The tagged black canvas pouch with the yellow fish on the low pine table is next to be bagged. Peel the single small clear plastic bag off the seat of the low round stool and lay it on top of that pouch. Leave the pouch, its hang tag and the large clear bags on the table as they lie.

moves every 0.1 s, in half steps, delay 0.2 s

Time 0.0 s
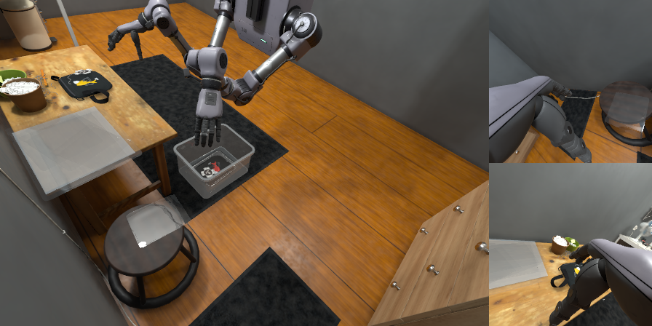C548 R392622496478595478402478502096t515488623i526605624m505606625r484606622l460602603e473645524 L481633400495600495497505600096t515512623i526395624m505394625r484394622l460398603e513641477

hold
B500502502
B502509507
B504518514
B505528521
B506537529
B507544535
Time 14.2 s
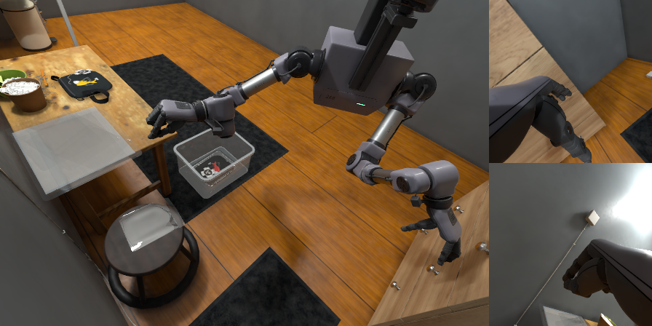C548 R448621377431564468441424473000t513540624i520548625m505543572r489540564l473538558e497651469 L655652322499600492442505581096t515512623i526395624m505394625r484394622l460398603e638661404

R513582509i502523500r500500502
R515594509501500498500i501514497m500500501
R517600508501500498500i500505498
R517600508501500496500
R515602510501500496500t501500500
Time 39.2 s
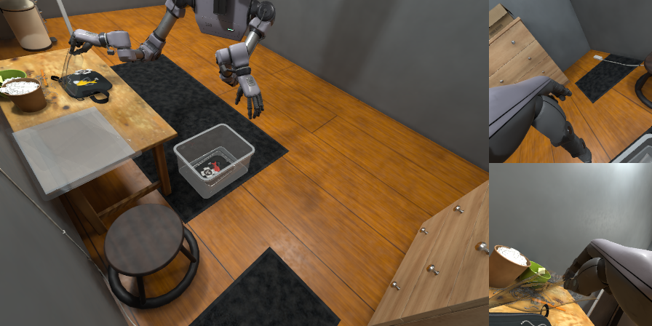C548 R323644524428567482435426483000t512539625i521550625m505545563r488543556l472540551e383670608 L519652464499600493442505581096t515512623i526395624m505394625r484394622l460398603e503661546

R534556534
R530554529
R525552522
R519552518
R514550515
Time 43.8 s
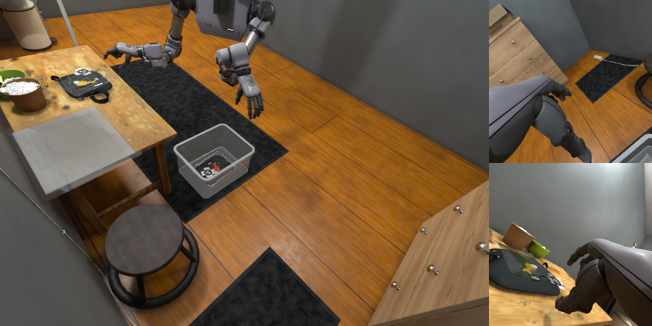C548 R351661552429568483434427484049t515503624i524590626m505543574r489541566l473538559e409678639 L519652464499600493442505581096t515512623i526395624m505394625r484394622l460398603e503661546

R513486509t500490499i501510499
R503496503t501492499i501507499
hold
hold
Rt500499500
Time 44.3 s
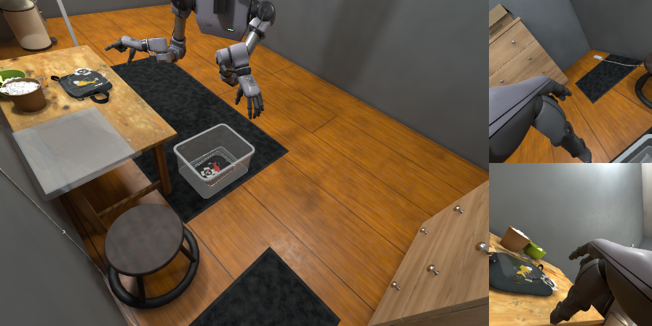C548 R355657555429568483434427484070t515489623i526604625m505543574r489541566l473538559e413679639 L519652464499600493442505581096t515512623i526395624m505394625r484394622l460398603e503661546

hold
hold
hold
hold
hold
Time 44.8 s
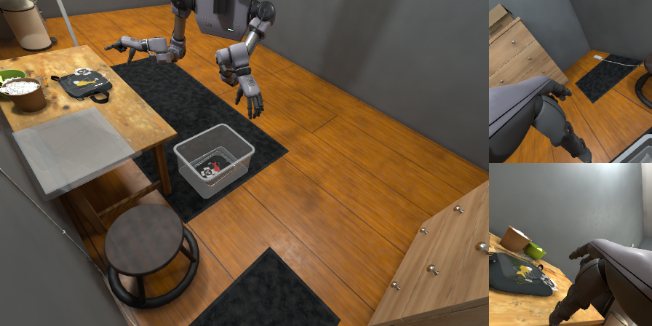C548 R355657554429568483434427484072t515487623i526605625m505543574r489541566l473538559e413679639 L519652464499600492442505581096t515512623i526395624m505394625r484394622l460398603e503661546

hold
hold
hold
hold
hold
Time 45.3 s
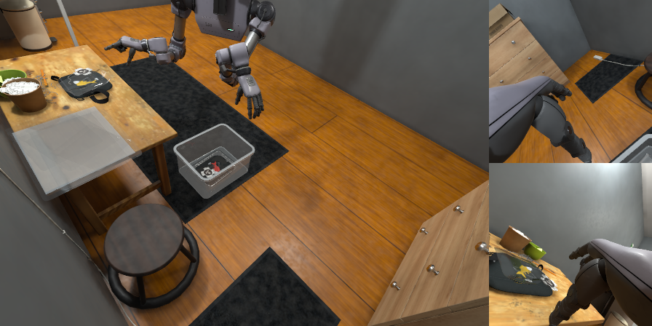C548 R355657554429568483434427484072t516488623i526605625m505543574r489541566l473538559e413679639 L519652464499600492442505581096t515512623i526395624m505394625r484394622l460398603e503661546

done
